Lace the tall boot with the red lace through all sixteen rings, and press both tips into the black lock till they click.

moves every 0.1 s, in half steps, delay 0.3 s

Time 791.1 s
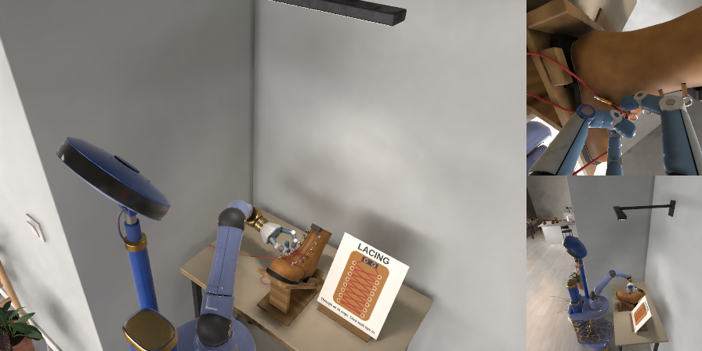C536 R533808552572519434515402489022t500522605i516509632m485509632e476751528

R503500497500500500500t500502498
Rt500501500
Rt500501501
Rt500501502
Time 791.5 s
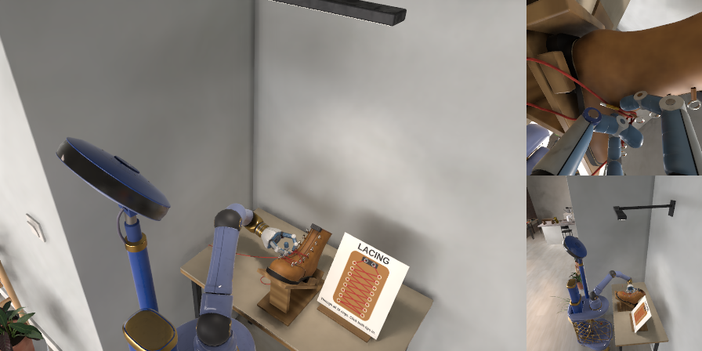C536 R535810550572516433513401490026t500527599i516509632m485509632e474752529

R501500498
Rt500499498
R503500497t500499499
R503500497
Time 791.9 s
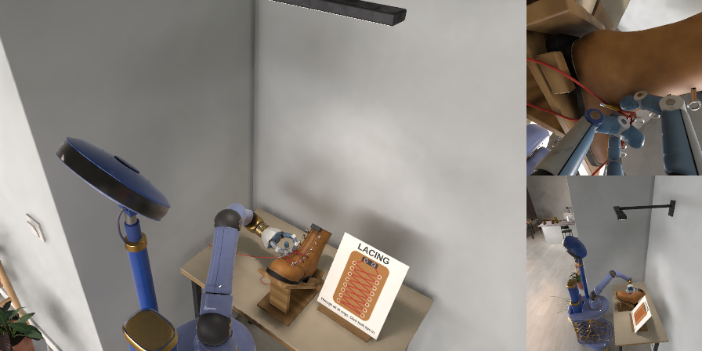C536 R535810550572516433513401491026t500528601i516509632m485509632e474752529

R503500497t500499498
Rt500500498
R503500497t500500499
Rt500501501
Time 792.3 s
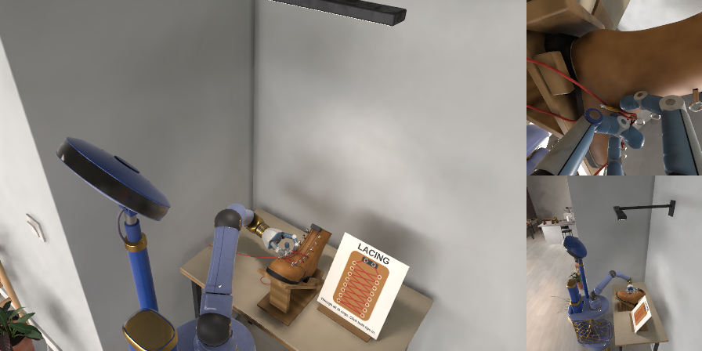C536 R535810549572516433513401491026t500527599i516509632m485509632e475752528

R502500496t500501502
R502500496
R503500497t500500501
R503500497t500499499
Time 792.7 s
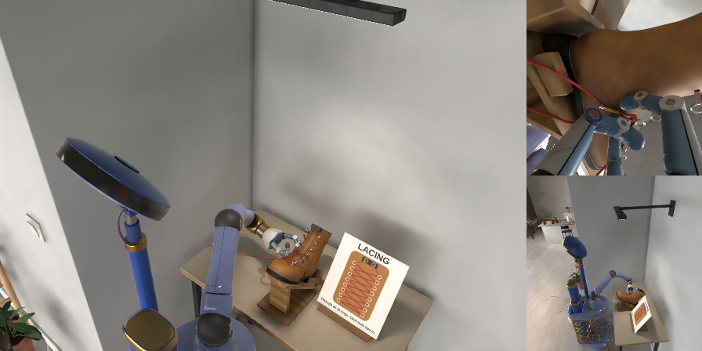C536 R536810549572516433513401490026t500528599i516509632m485509632e475752528

R500500500
hold
Rt500500499
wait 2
Rt500500501
Rt500500502
R499498502501500498500
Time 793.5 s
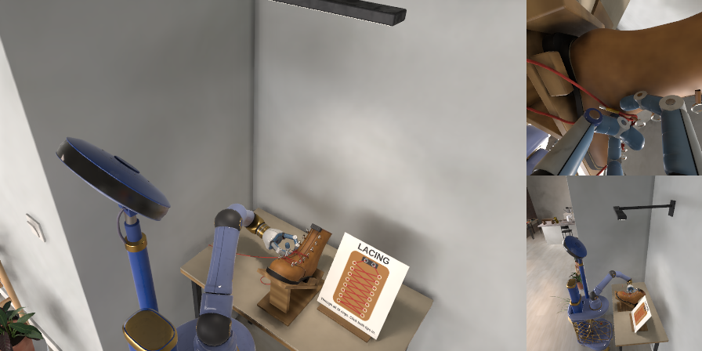C536 R536810549572516433513401491026t500527598i516509632m485509632e475752528

R497498503
Rt500500498
R498498499
R501498498
hold
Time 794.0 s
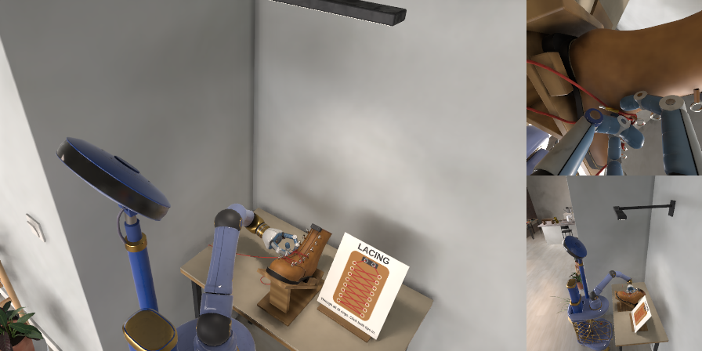C536 R535810549572516433512401490026t500527599i516509632m485509632e474752528

hold
Rt500500501i496498501m503498501
hold
Rt500500502m503498501
Ri496498500m504497500
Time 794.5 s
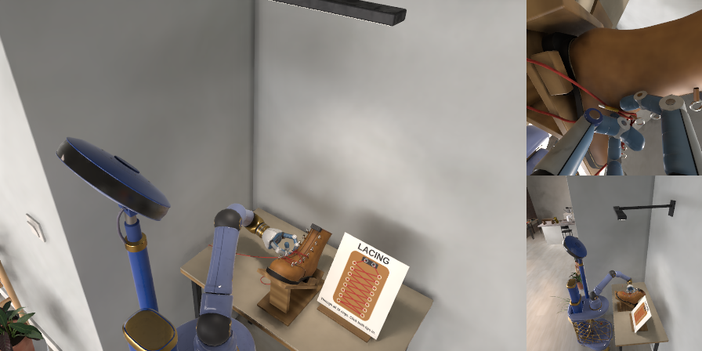C536 R535810549572516433512401490025t500527597i515509632m485509633e474752528

Ri496498499m504497499
Rt500500498i495497499m505497498
Ri495497498m505497498
Ri495497498m505497498
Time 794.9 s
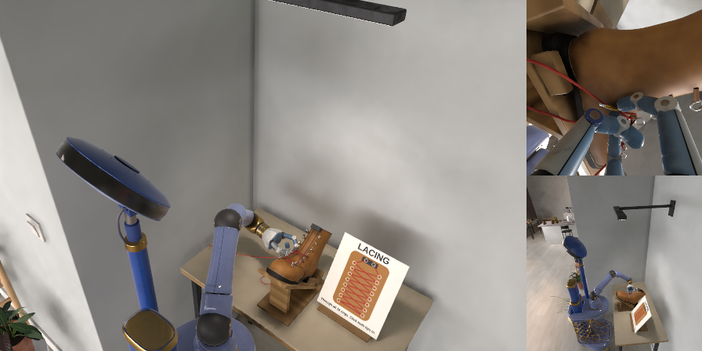C536 R535810549572516433512401490018t500527599i510506633m489506633e474752528

Ri495498498m505498498
Rm506498497
Rt500500501i495499497
Rm505499497
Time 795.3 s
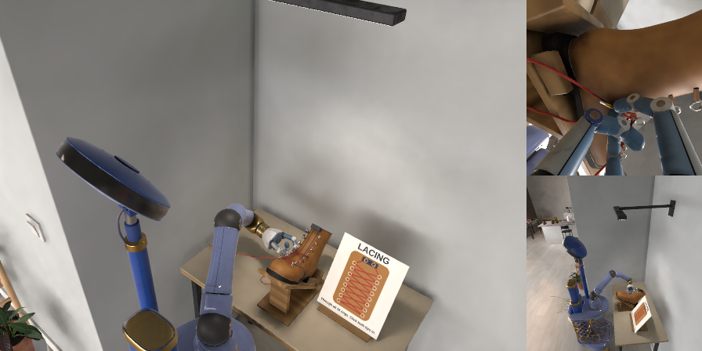C536 R535810549572516433512401490013t500527597i508503633m492503633e474752528

Rt500500502
R497498501
R496498505
R493496506
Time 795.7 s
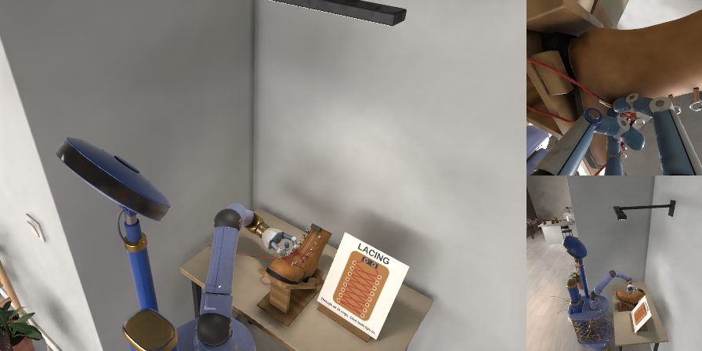C536 R535810549572516433512401490013t500527598i508503633m492503633e474752528

R493494506
R492492507
R492492507e488504503
hold
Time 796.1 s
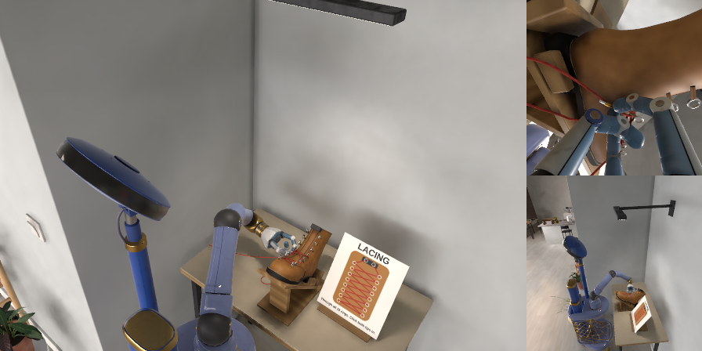C536 R534809550572516433512401490013t500527599i508503633m492503633e474752528

hold
hold
R497490501509498509500
R496476500518496519500
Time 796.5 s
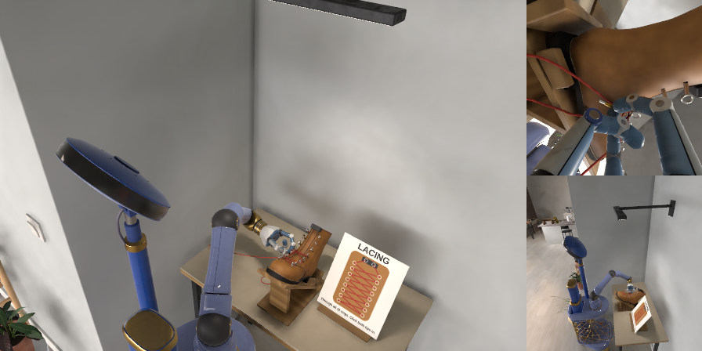C536 R533808551572516433512401490013t500527599i508503633m492503633e472752529

R492462499528494530500
R492456499536492538500
R489450500542490543500
R493448497542492543500
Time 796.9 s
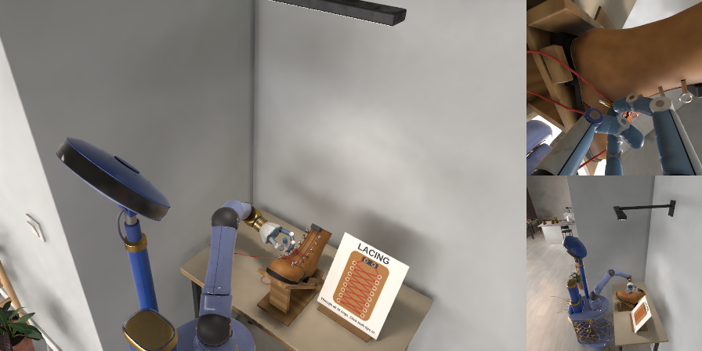C536 R532804551571532438525405479013t500527599i508503633m492503633e473743522

R497444492541492545500
R504440486541494545500
R516430474543496546500
R526424466541498545500
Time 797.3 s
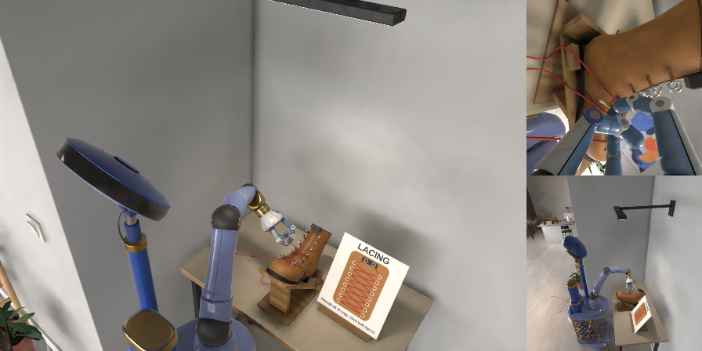C536 R530794551559569458553427457013t500527599i508503633m492503633e476727502

R528420462541498545500
R526418466540498542500
R518408469537498525500
R511402474530498507500
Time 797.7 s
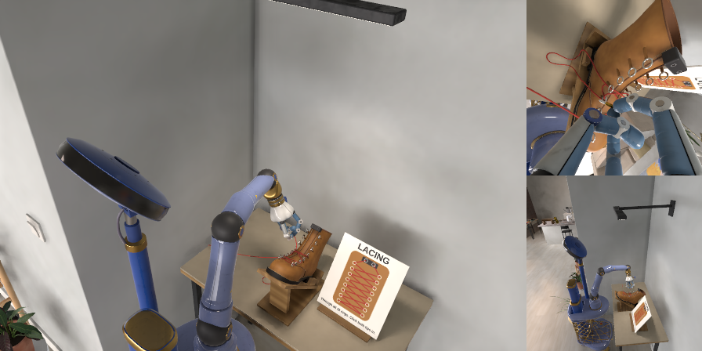C536 R534780546533593484573464442013t500527599i508503633m492503633e478719483

R501396478525498494500
R497396481524498491500
R497396483525498489500
R497394483523498488500
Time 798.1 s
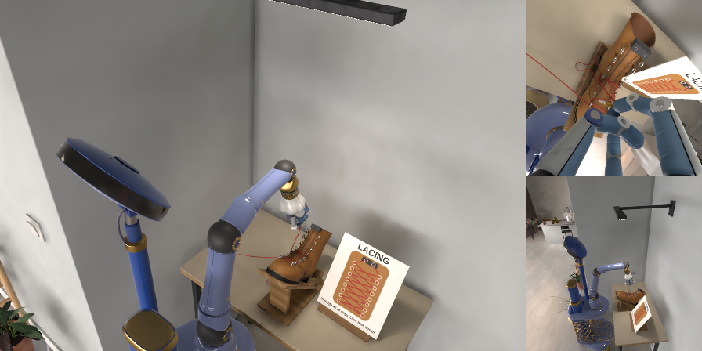C536 R536759541525596508577485438013t500527599i508503633m492503633e475716471

R497394483523498488500
R496396485525498489500
R497394483525498489500
R496396485523500488500
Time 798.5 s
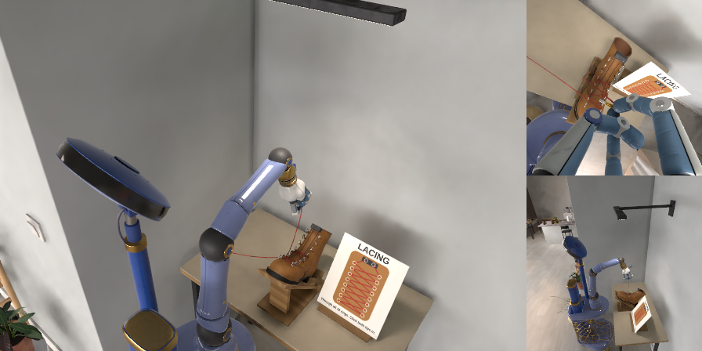C536 R535736537533591525577490437013t500527599i508503633m492503633e471715464

R497396488524500486500
R497394488526498485500
R496396489531498481500
R494396493536498473500
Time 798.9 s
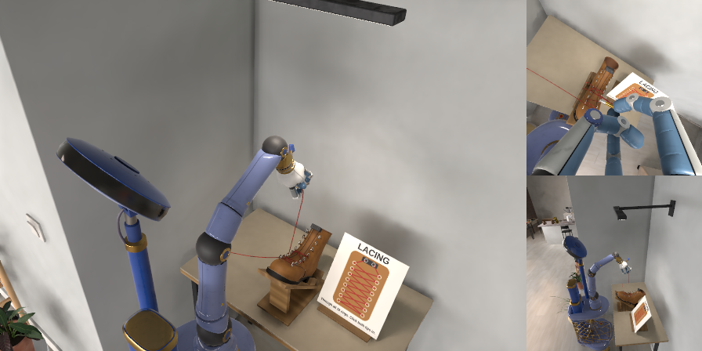C536 R534713534540582541577494436013t500527599i508503633m492503633e469715461

R491396496539500467500
R491396496539500467500
R492396499541498468500
R492398499541498468500
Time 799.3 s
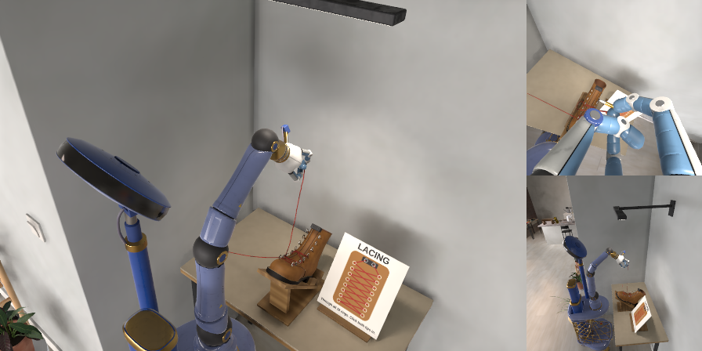C536 R532690533552561559577496436013t500527599i508503633m492503633e466715457

R492396499541500468500
R492398499541500468500
R494396499542500466500
R495404498539500467500
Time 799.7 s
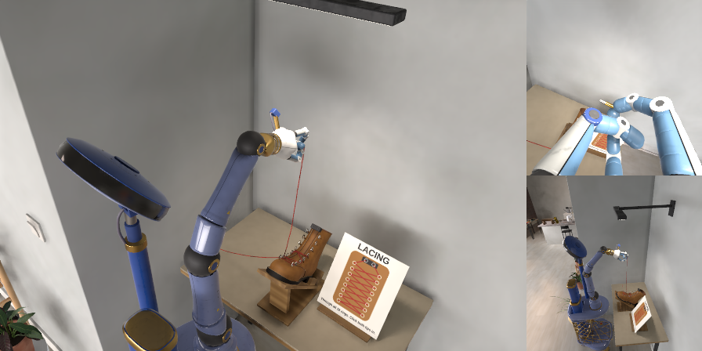C536 R530664532563525574576497435013t500527599i508503633m492503633e462715451

R497440501524500480500
R499478502510498492500
hold
R499500502501500498500
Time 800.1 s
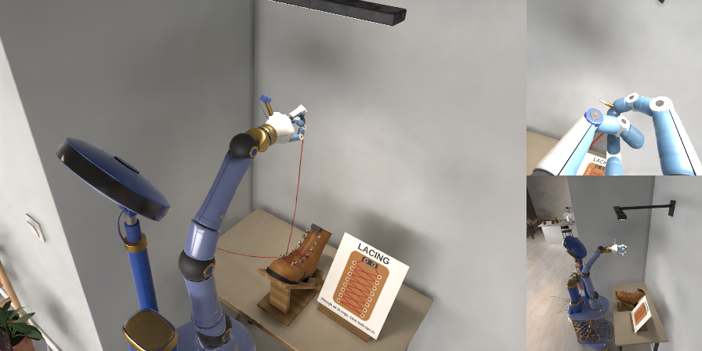C536 R529648532565498576576497435013t500527599i508503633m492503633e460716448

hold
hold
hold
hold
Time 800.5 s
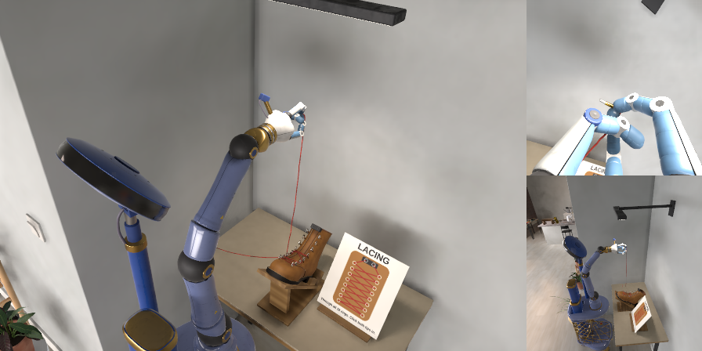C536 R529647532565496576576497435013t500527599i508503633m492503633e459716448

R498458499517500488500
R497416501531500475500
R497408512539498467500
R499424526540496470500
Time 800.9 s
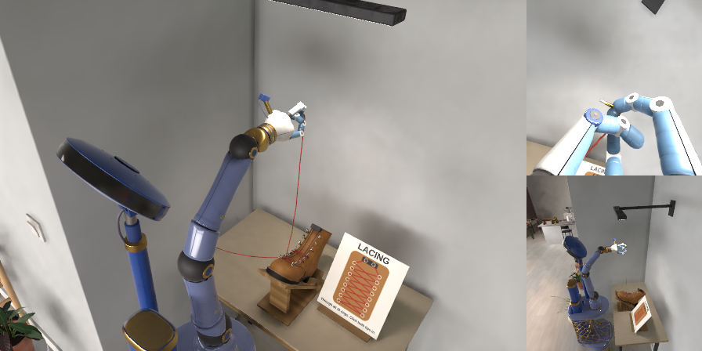C536 R529644532565491576576497435013t500527599i508503633m492503633e459716448

R507470553525492487500
R515516579506488505500
R520542592498488514500
R518550591495488515500
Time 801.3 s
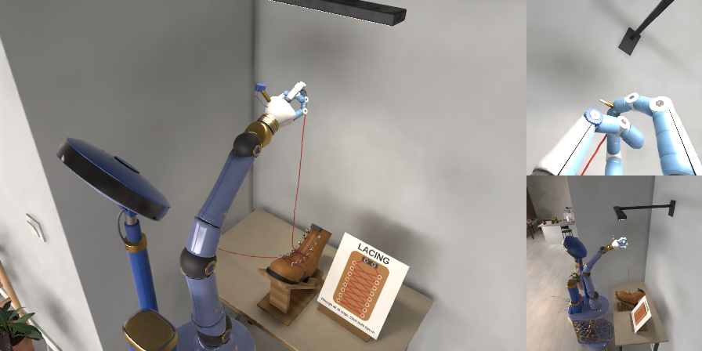C536 R529629538558463572578500437013t500527599i508503633m492503633e462715452

R518554591496488514500
R519554590496488514500
R520558588493486515500
R520562583493486515500
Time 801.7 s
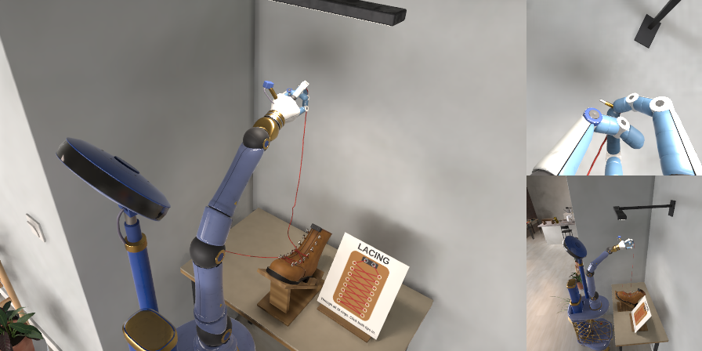C536 R533639557555471578583507444013t500527599i508503633m492503633e467715460

R518574572486492516500
R518582558477496518500
R516588547472498518500
R519592541470498517500
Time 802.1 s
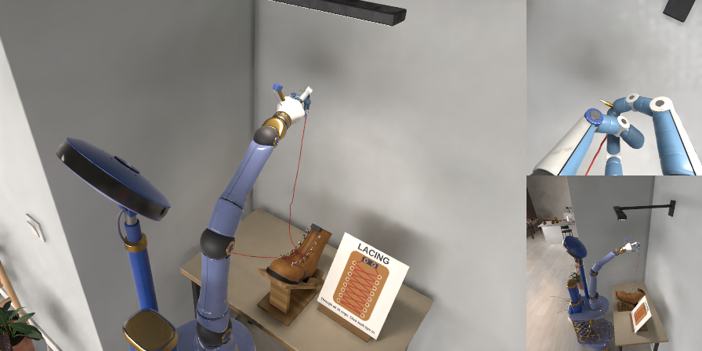C536 R537653575551482584586513450013t500527599i508503633m492503633e473716469

R517596536469498519500
R515600531469500521500
R509600519467500520500
R504600511465500519500
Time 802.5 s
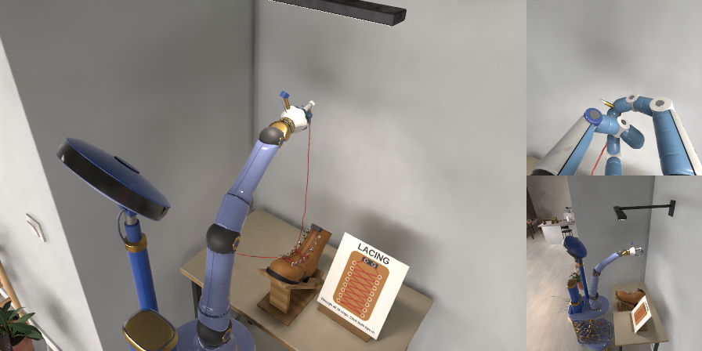C536 R541674585551507586585514449013t500527599i508503633m492503633e476717474

R501602503464500521500
R499604502464500521500
R499604502464500521500
R499604502464500521500
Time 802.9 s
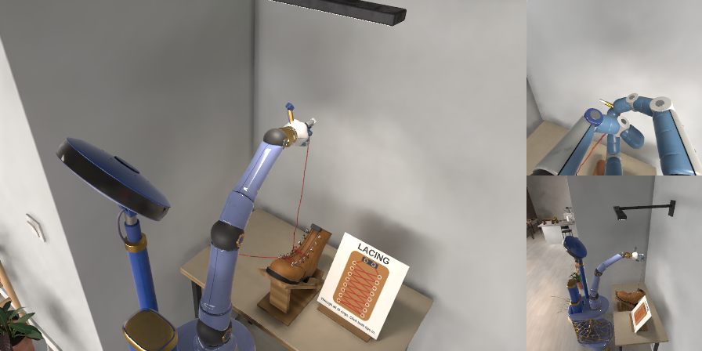C536 R542696588548535581583513445013t500527599i508503633m492503633e478718478

R497604501464500521500
R496604500466500522500
R492604499466500522500
R491604496467498520500
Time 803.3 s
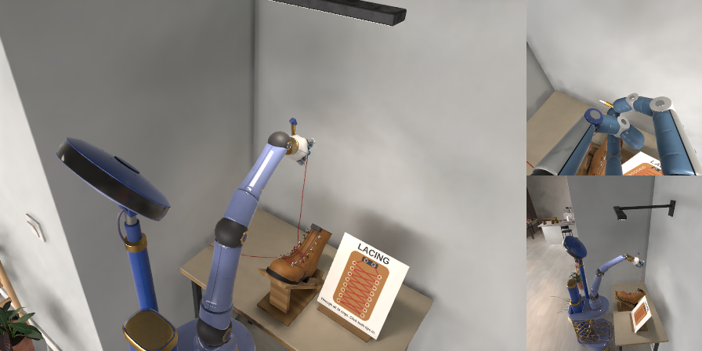C536 R542722588539563566581511442013t500527599i508503633m492503633e481719482

R487604494467498520500
R488596492469500519500
R491576496474500515500
R493554497482500511500
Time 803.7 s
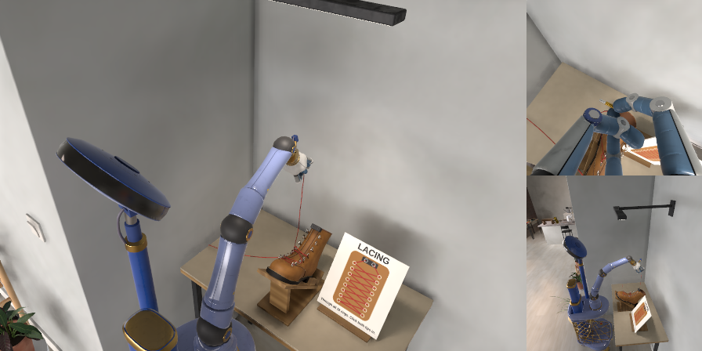C536 R540743587529580552580509440013t500527599i508503633m492503633e485722489

R495528498490500507500
R499508497
hold
hold
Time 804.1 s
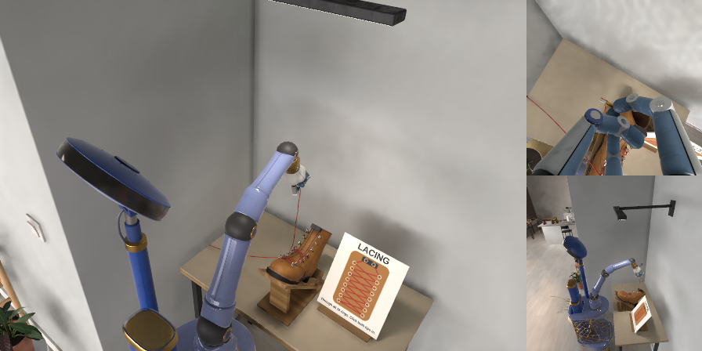C536 R538755586522589540579507439013t500527599i508503633m492503633e487725493

hold
hold
hold
hold
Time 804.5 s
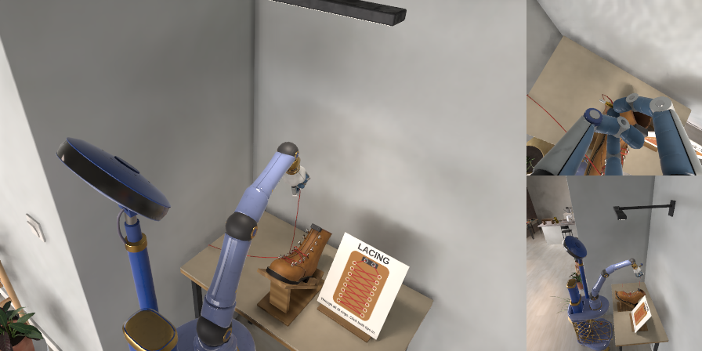C536 R538755585522589540579507439013t500527599i508503633m492503633e487725493

hold
hold
hold
hold
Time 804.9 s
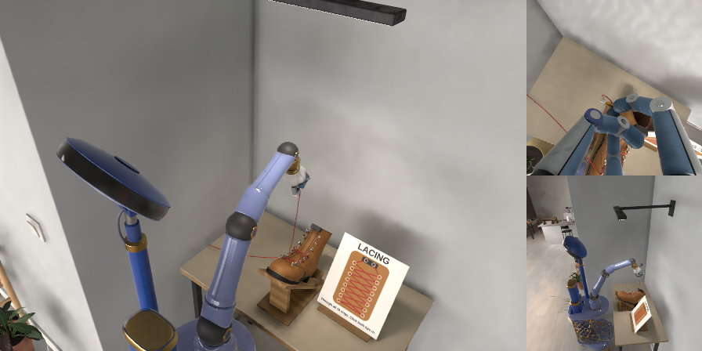C536 R538755585522589540579507439013t500527599i508503633m492503633e487725493

hold
hold
hold
hold
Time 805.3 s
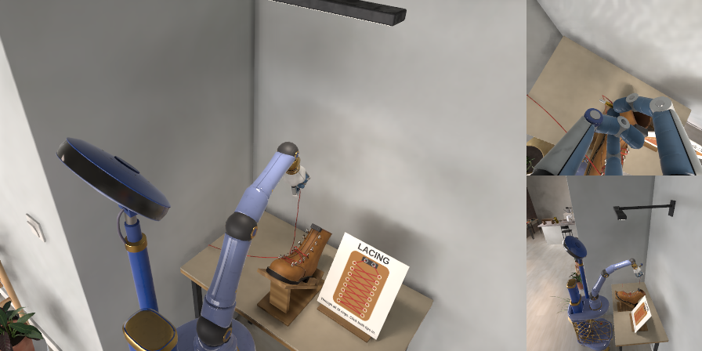C536 R538755585522589540579507439013t500527599i508503633m492503633e487725493

hold
hold
hold
hold
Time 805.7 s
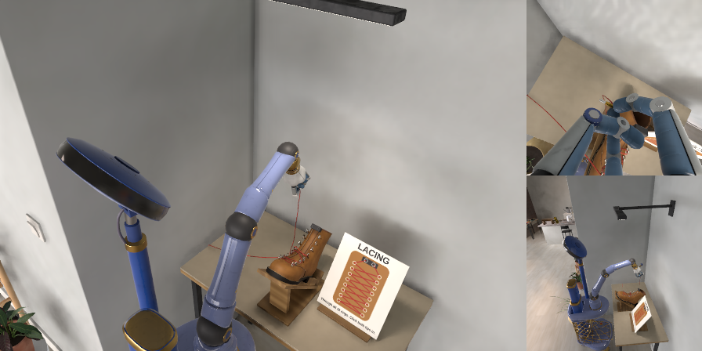C536 R538755585522589540579507439013t500527599i508503633m492503633e487725493

hold
hold
hold
hold
